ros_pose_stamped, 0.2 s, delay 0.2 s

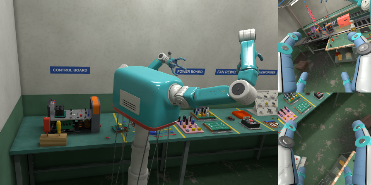R 331 -453 792, 67 9 -74, -31 -87 -38, 126, tips 0 -73 123, 72 0 123, 0 72 123, -72 0 123. L 431 96 654, -10 -99 -14, -94 5 33, 113, tips 0 63 123, 63 0 124, 0 -63 124, -63 0 124. Base. Camera -953 -1001 1011, 63 71 -32, 76 -65 8
right_pose: {position: {x: 0.3313, y: -0.4530, z: 0.7916}, orientation: {x: -0.906, y: 0.218, z: -0.338, w: 0.130}}
right_gripper: {position: 0.1261}
right_thumb: {thumb_x: 0.0000, thumb_y: -0.0726, thumb_z: 0.1232}
right_index: {index_x: 0.0724, index_y: 0.0000, index_z: 0.1233}
right_middle: {middle_x: 0.0000, middle_y: 0.0724, middle_z: 0.1233}
right_ring: {ring_x: -0.0724, ring_y: 0.0000, ring_z: 0.1233}
left_pose: {position: {x: 0.4313, y: 0.0961, z: 0.6536}, orientation: {x: 0.591, y: -0.467, z: 0.353, w: 0.554}}
left_gripper: {position: 0.1128}
left_thumb: {thumb_x: 0.0000, thumb_y: 0.0631, thumb_z: 0.1235}
left_index: {index_x: 0.0631, index_y: 0.0000, index_z: 0.1236}
left_middle: {middle_x: 0.0000, middle_y: -0.0631, middle_z: 0.1236}
left_ring: {ring_x: -0.0631, ring_y: 0.0000, ring_z: 0.1236}
base: {forward: 0.0000, left: 0.0000, turn_left: 0.000}

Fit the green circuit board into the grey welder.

right_pose: {position: {x: 0.3311, y: -0.4529, z: 0.7921}, orientation: {x: -0.906, y: 0.218, z: -0.338, w: 0.130}}
right_middle: {middle_x: 0.0000, middle_y: 0.0723, middle_z: 0.1233}
right_ring: {ring_x: -0.0723, ring_y: 0.0000, ring_z: 0.1233}
left_pose: {position: {x: 0.4262, y: 0.1299, z: 0.5911}, orientation: {x: 0.689, y: -0.452, z: 0.293, w: 0.484}}
left_gripper: {position: 0.0877}
left_thumb: {thumb_x: 0.0000, thumb_y: 0.0532, thumb_z: 0.1235}
left_index: {index_x: 0.0463, index_y: 0.0000, index_z: 0.1235}
left_middle: {middle_x: 0.0000, middle_y: -0.0463, middle_z: 0.1235}
left_ring: {ring_x: -0.0463, ring_y: 0.0000, ring_z: 0.1235}
base: {forward: 0.0001, left: 0.0000, turn_left: 0.000}
